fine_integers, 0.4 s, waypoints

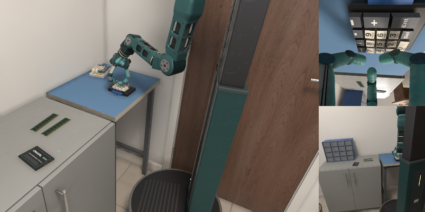R 416 -163 54, 16 33 -93, -71 69 12, 23, tips 0 -21 137, 20 12 138, -14 8 134. Base. Camera 43 939 632, 10 -85 -52, -98 -17 9
41625,-16325,5366,-10758,26263,3579,2332,0,-2055,13680,2045,1181,13822,-1361,786,13405,0,0,0

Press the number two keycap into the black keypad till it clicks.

39472,-16085,7660,-8345,27473,-2126,2374,0,-2022,13681,1802,1056,13662,-1736,987,13614,18,0,-5
